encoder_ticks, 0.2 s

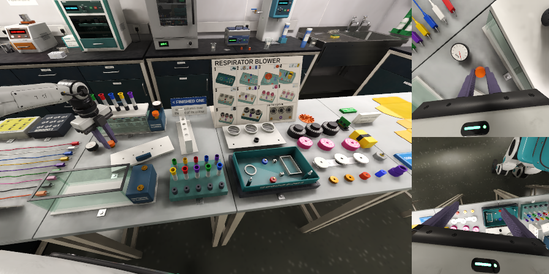R joints 165 69 -128 106 -57 115 -144, 320 -380 367, 0 0 -100, 0 100 0, 128. L joints 97 57 -121 61 -74 70 79, 517 510 24, 0 0 -100, 98 -19 0, 29. Torso joints 394. Base. Head 9 46. Camera 150 13 514, 69 11 -71, 16 -99 0
3924,2830,590,3258,1397,3359,413,128,3146,2695,676,2739,1209,2848,2950,29,394,0,0,2048,2151,2567

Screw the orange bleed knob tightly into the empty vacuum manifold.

3925,2831,590,3258,1397,3359,413,128,3154,2698,676,2743,1207,2855,2952,25,394,0,0,2048,2152,2567
